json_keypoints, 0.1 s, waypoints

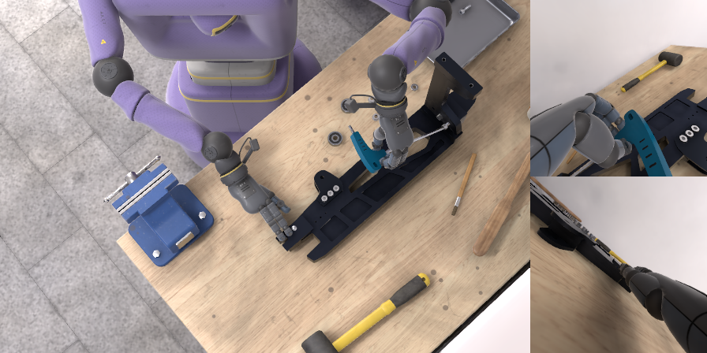R 670 169 -13, 33 25 -91, 73 54 41, 26, tips 51 88 63, 26 130 84, 7 130 84. L 578 419 146, 8 -26 -96, -79 -61 10, 11, tips 17 -25 105, 26 -51 106, 7 -51 106. Camera 1175 323 1672, -33 -9 -94, -4 100 -8
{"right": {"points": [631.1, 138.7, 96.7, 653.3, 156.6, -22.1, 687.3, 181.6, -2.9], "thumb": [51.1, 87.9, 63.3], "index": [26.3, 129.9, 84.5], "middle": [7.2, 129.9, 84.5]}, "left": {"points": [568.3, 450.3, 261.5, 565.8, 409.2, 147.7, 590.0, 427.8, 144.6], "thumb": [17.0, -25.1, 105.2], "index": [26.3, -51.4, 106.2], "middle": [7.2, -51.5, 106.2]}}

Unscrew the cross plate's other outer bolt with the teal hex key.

{"right": {"points": [634.6, 138.7, 84.5, 657.1, 156.1, -33.2, 680.8, 173.1, -22.0], "thumb": [51.1, 88.7, 63.5], "index": [18.3, 116.0, 98.3], "middle": [-0.8, 115.9, 97.5]}, "left": {"points": [595.6, 437.5, 232.2, 586.0, 414.3, 114.4, 600.5, 427.9, 112.3], "thumb": [21.8, -62.1, 85.2], "index": [26.3, -27.1, 91.4], "middle": [7.2, -35.8, 98.1]}}
